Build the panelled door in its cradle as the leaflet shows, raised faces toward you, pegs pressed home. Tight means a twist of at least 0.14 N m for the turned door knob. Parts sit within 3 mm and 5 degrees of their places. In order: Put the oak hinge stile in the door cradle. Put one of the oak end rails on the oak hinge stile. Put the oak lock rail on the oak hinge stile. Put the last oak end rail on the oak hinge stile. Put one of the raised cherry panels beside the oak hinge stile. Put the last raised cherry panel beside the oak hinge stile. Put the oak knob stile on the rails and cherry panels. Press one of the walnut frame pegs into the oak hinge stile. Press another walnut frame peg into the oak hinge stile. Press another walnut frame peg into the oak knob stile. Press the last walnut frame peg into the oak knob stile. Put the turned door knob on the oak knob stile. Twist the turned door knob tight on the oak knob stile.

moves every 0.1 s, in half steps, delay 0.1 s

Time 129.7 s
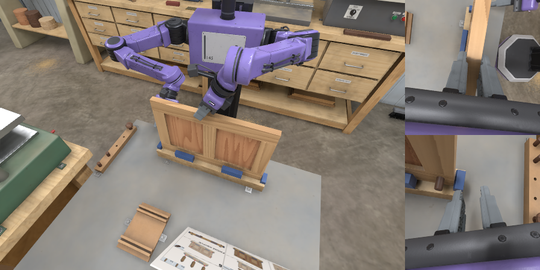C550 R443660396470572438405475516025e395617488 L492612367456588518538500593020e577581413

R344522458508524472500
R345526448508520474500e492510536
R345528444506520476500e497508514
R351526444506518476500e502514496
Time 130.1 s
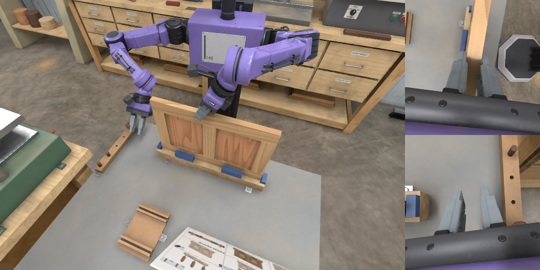C550 R421663391474579444405488527025e393617495 L492612367456588518538500593020e577581413

R371522451503516482500e505510484
R402518461503512486500e505508482
R439512476
R471506488500504496500
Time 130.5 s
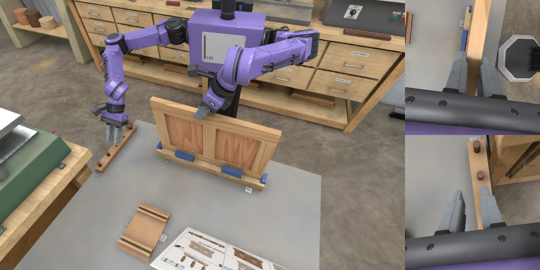C550 R399667383479583449407499536025e394618493 L492612367456588518538500593020e577581413

hold
hold
hold
R497516490
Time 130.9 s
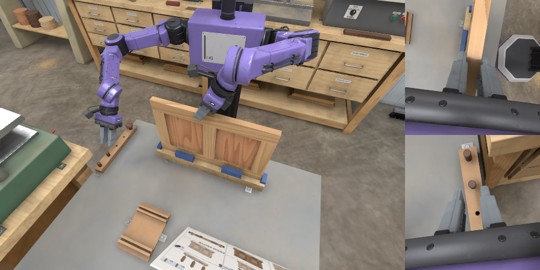C550 R395668382480584449407500538025e394619493 L492612367456588518538500593020e577581413

R493532480
R490550469
R488554467
R490546471
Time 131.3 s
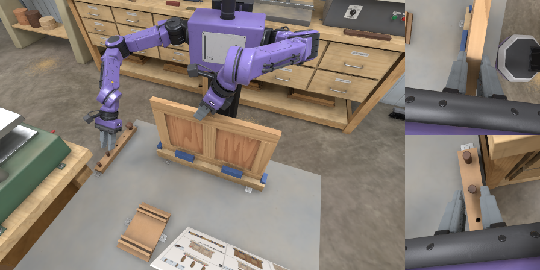C550 R394673379480584450407500538025e395620490 L492612367456588518538500593020e577581413

R493532480
hold
hold
hold
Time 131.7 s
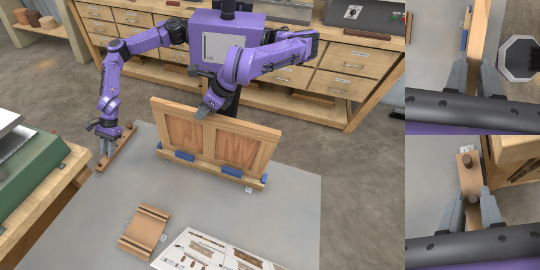C550 R393678375480584450407500538025e396622486 L492612367456588518538500593020e577581413

R498500500
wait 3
R500500500500500500474
hold
hold
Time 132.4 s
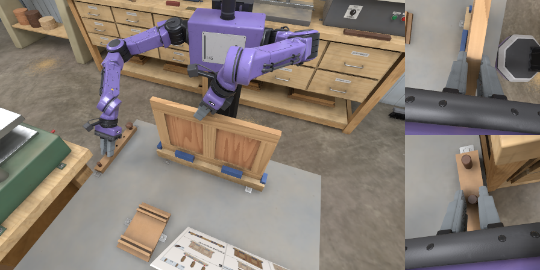C550 R393678375479584449407500538012e396622486 L492612367456588518538500593020e577581413

hold
R500498500
R500482500
R502462500
R508432503500498502500
R521412509500496504500
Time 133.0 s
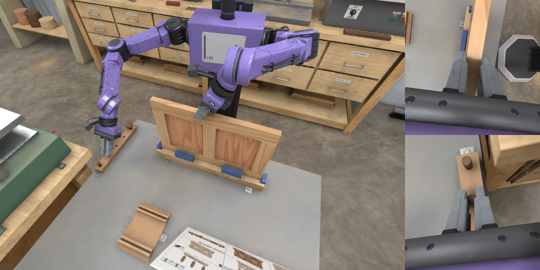C550 R393676375479584449407500538012e396622486 L492612367456588518538500593020e577581413

R549400523497492510500
R576400539495490514500
R601404551493486518500
R616406560491484521500e490480533
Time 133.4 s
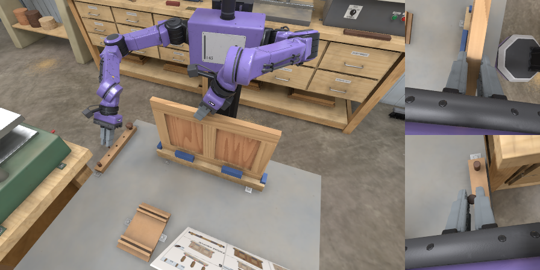C550 R401660379477581447406496534012e394615491 L492612367456588518538500593020e577581413

R624408562491482521500e492480524
R628410565490482523500
R628410563490482523500
R630412559490482523500
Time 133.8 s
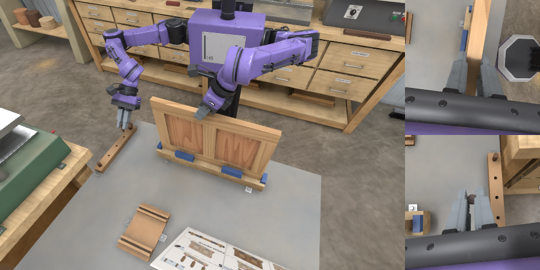C550 R418646388473576441404487526012e393613494 L492612367456588518538500593020e577581413

R635418547490480527500
R638426531488476531500
R644440508485470539500
R649450486481466543500e553458389
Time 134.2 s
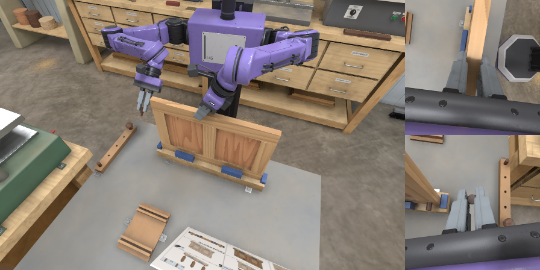C550 R439633396470568433405474517012e395607489 L492612368456588518538500593020e577581413

R655460464479462549500e572454377
R660466450476460553500e584456375
R662470443476456555500
R666472439476456557500
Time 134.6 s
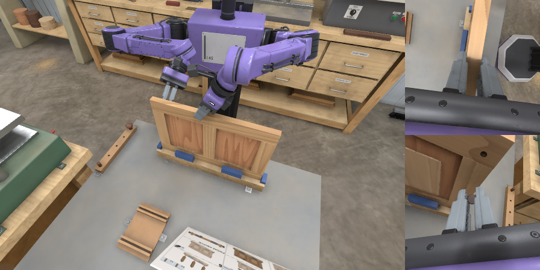C550 R464625392468552421413451503012e404600470 L492612367456588518538500593020e577581413

R666474439474454556500
R668474439474454556500
R668474441474454556500
R670474441476454557500e616484442
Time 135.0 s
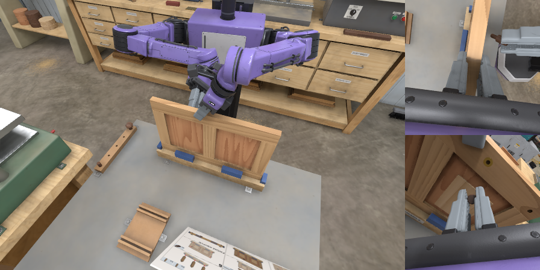C550 R490621382476532408434426492012e423592453 L492612367456588518538500593020e577581413

R670474441476454557500e611494451
R670476441476454557500e607504459
R670478443474454556500e604508467
R668480445476454555500e600512475
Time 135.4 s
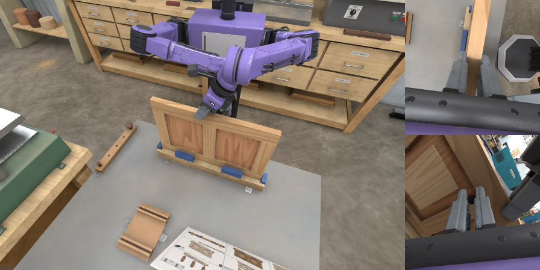C550 R517617372492514401463408490012e442589444 L492612367456588518538500593020e577581413

R652484448479458549500e585516482
R628488448483464541500e573520487
R589498452488474529500e555524490
R553506453493484518500
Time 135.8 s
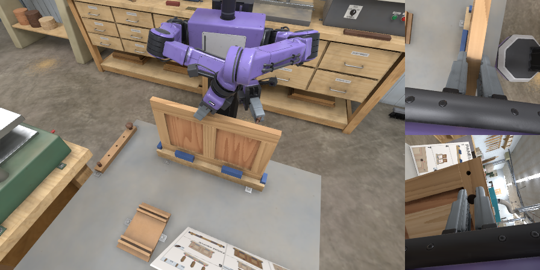C550 R543614363512502401492400497012e458591440 L492612367456588518538500593020e577581413

R527512462
R510510469
hold
R499504490
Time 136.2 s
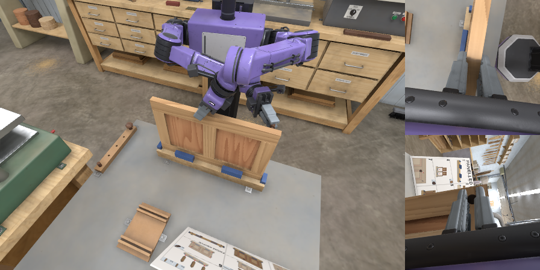C550 R550615357519500402500400500012e463595439 L492612367456588518538500593020e577581413

hold
hold
hold
hold
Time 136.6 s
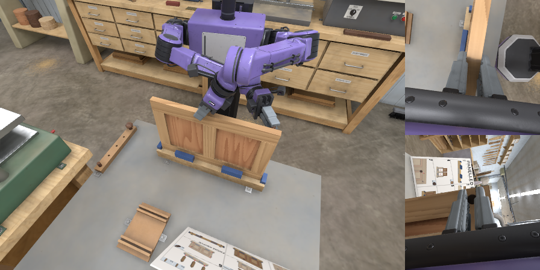C550 R550615355519500402500400500012e463596439 L492612367456588518538500593020e577581413

hold
R498500498
R496500494
R495500490
R493500487
R493500487
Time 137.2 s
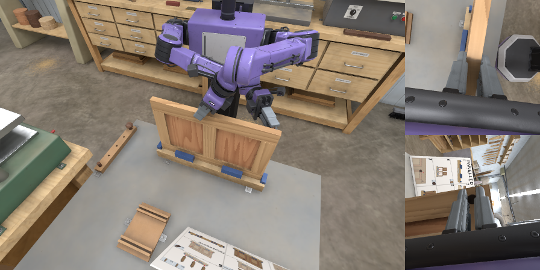C550 R549615354519500402500400500012e463596439 L492612367456588518538500593020e577581413

R495500490
R497500492
hold
hold
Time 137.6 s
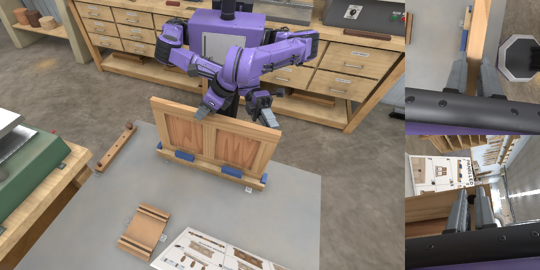C550 R549615353519500402500400500012e463596439 L492612367456588518538500592020e577581413

hold
R498500496
R497500492
R493500484
R489500477
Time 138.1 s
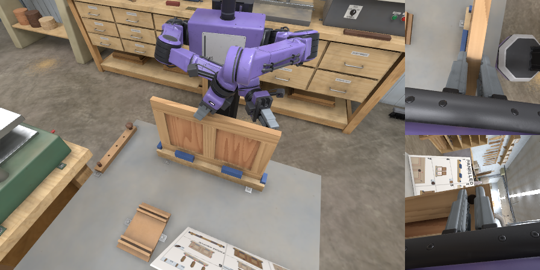C550 R548615352519500402500400500012e463596439 L492612367456588518538501592020e577581413

R488500473
R488500473
R488500473
R488500473
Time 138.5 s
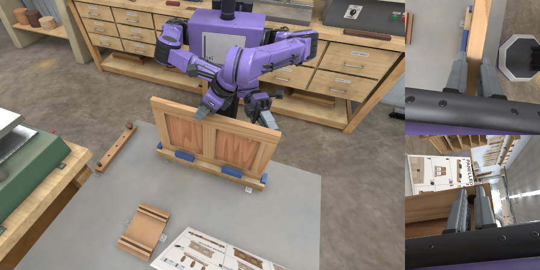C550 R547615350520500402500400500012e462597439 L492612367456588518538501592020e576581413

R491500479
hold
R495500490
R498500500
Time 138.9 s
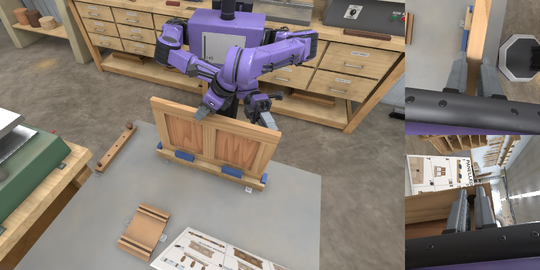C550 R547615349521500402500400500012e462598439 L492612367456588518538501592020e576581413

R501500508
R503500514
R503500514
hold
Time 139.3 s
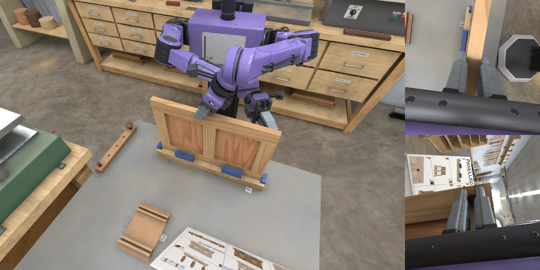C550 R548615350520500402500400500012e463597439 L492612367456588518538500593020e577581413

L500500500500500500500
hold
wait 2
R500500504500500500510
hold
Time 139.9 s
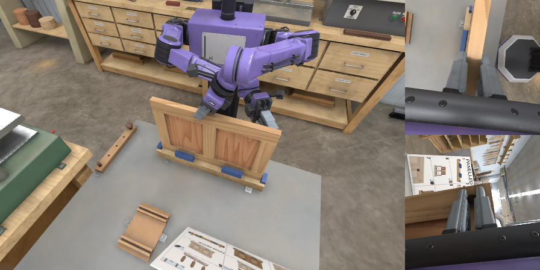C550 R548615351519500402500400500012e463597439 L492612368456588518537500593020e577581413

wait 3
L500500500
hold
hold
R503498520
R501496542500502498500
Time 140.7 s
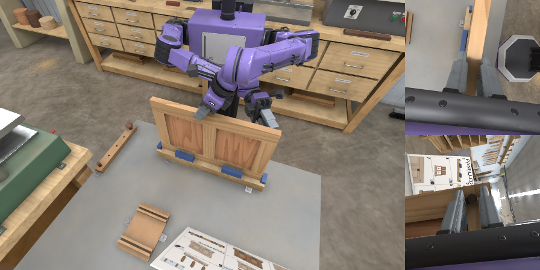C550 R548615351519500402500400500022e462596439 L492612367456588518537500593020e577581413

R484494567501510490500
R455496579503520478500e474474506
R407506576509536460500e459478507
R365514567512550445500
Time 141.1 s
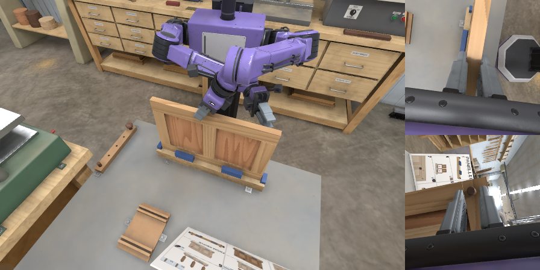C550 R546615360516500401496400499022e460593440 L492612367456588518538500593020e577581413

R336522559512560435500
R324526558513566431500
R322528558513568429500
R322530560515568429500
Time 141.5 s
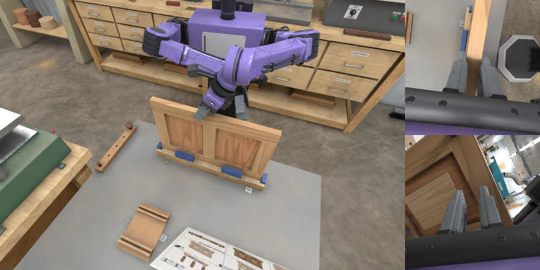C550 R523617370488506401464407499022e451590442 L492612367456588518538500593020e577581413

R323532562515568429500
R325532565515568429500e404508534
R327534565515568429500
R329534567515568429500
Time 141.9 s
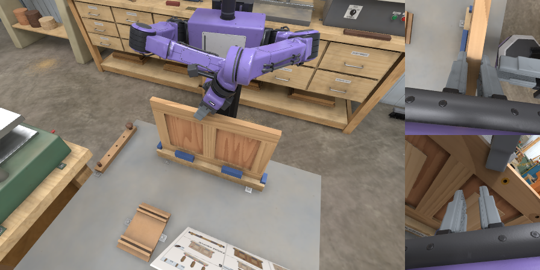C550 R495622380460524412432428512022e438588446 L492612367456588518538500593020e577581413

R331536567515568429500
R333536567515568429500
R338538559514564433500
R340540550512562437503
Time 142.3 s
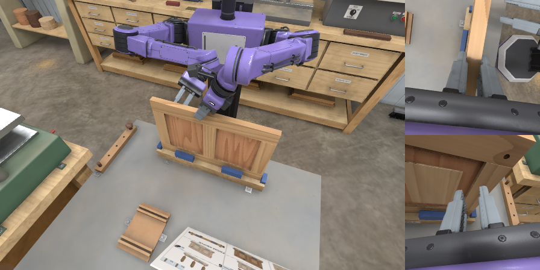C550 R468628391446550432417457535022e419594456 L492612367456588518538500593020e577581413

R348548528512554443500
R353556504509548451500e433582580
R362566473509538460500
R367574449506530470500
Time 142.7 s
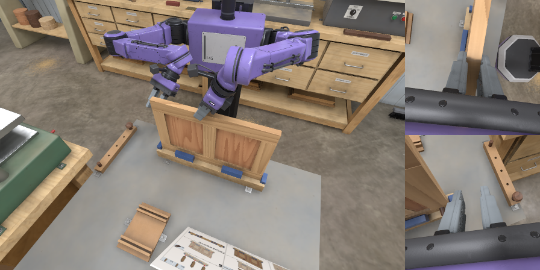C550 R443635397449572453421482558025e403606470 L492612367456588518537500593020e577581413

R372580431506522476500
R375582424503518480500
R377584418503518482500
R377584416501516482500
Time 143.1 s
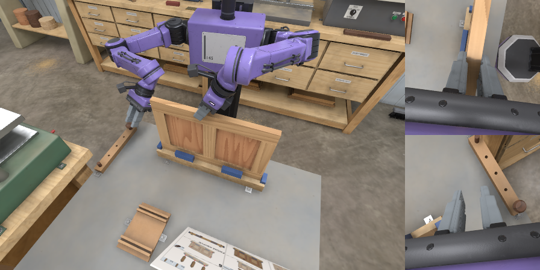C550 R422647387454581463428491569025e400616476 L492612367456588518537500593020e577581413

R377584414501516482500
R381582416501516482500
R398570429501514486500
R421554445501510490500
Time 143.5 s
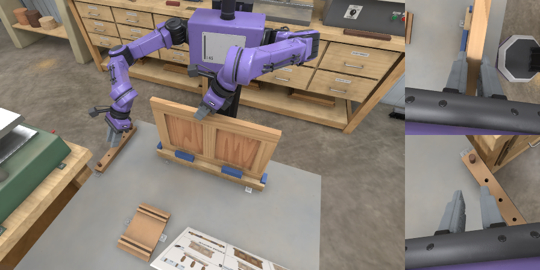C550 R402661374460586469435497576025e404623472 L492612367456588518537500593020e577581413

R452532467498506494500
R477514482498502498500
hold
hold
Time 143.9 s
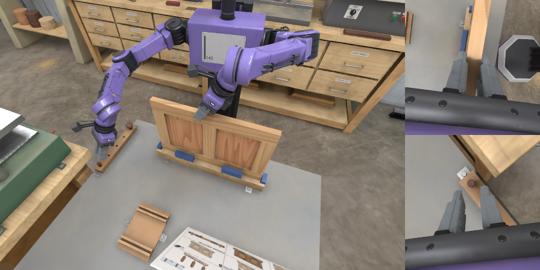C550 R392668367463589472439500579025e408625466 L492612367456588518538500593020e577581413

hold
hold
hold
R492516493
R487534487
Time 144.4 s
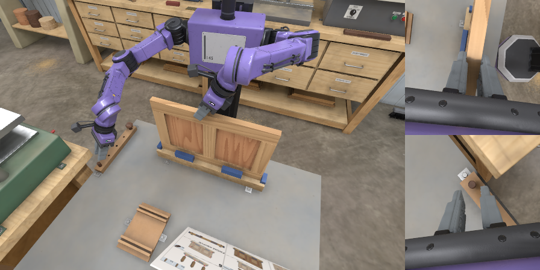C550 R392668367463588471438500579025e408625466 L492612367456588518537500593020e577581413

R479552483e521526483
R477556480
R479548485
R487532489
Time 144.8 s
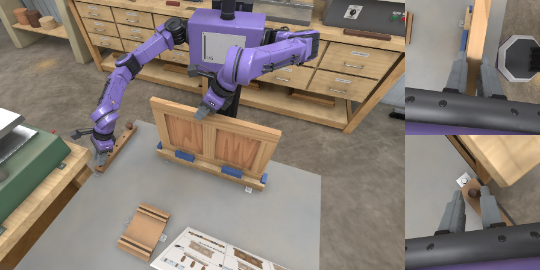C550 R388677364463589472438500579025e411629463 L492612367456588518537500593020e577581413

R494516494
hold
hold
hold
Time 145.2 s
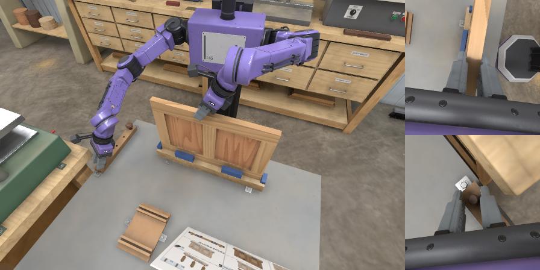C550 R387679363463588471438500579025e412629463 L492612367456588518537500593020e577581413

R500500500500500500474
hold
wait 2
R500496500
R500480500
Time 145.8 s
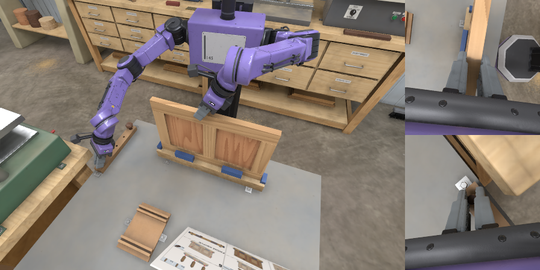C550 R387679363463588471438500579012e412630463 L492612367456588518537500593020e577581413

R502460500
R510434505496498504500
R521416511491494509500
R550418525480488523500
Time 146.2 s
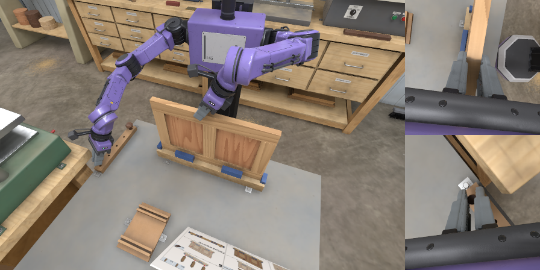C550 R388672363462588470438500579012e411627463 L492612367456588518538500593020e577581413

R577428541470482534500
R609442555459474545500e444512590
R628448567453470551500e452514589
R644450572448466555500e465514574
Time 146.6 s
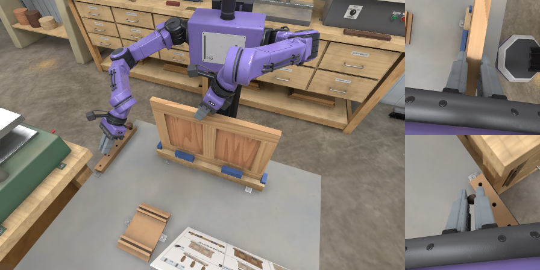C550 R400660369451572452430500572012e403626474 L492612367456588518538500593020e577581413

R649448574446466557500e476512557
R653446574444464556500
R655444574444466558500
R652436572444466558500
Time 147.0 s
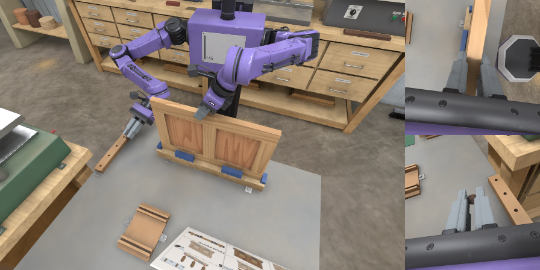C550 R424652381445537425418494557012e398628484 L492612367456588518537500593020e577581413

R648426568442466558500e513528489
R635402553442464558500e513522487
R622380540442464558500e509514489
R607358523442466558500e505496486
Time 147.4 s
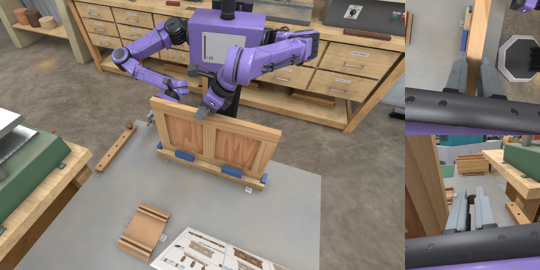C550 R447639391456495411412482544012e400631484 L492612367456588518537500593020e577581413

R594348510444466556500e499478488
R568376497457474545500e497476490
R541420487472482530500
R519462485
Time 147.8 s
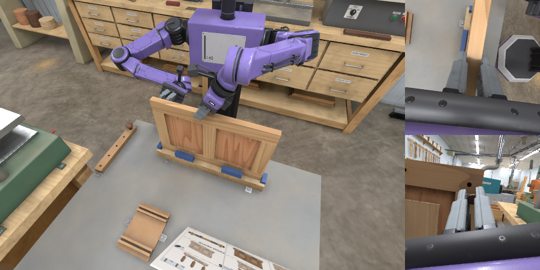C550 R461616392479459411413467536012e400629481 L492612367456588518537500593020e577581413

hold
hold
R500500498
hold
hold
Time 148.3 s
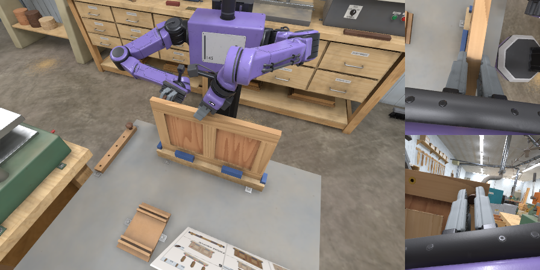C550 R462614391482456412413466535012e400628481 L492612367456588518537500593020e577581413

R500500498
R498500496
R497500490
R495500488
R495500486
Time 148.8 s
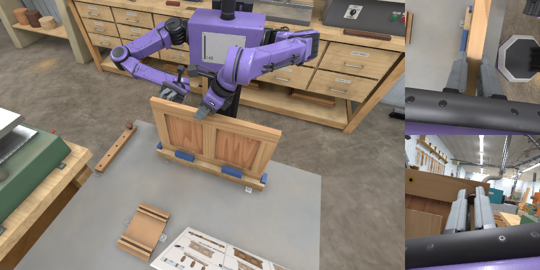C550 R462614390482456412413466535012e400628480 L492612367456588518537500593020e577581413

R497500490
hold
R498500496
hold
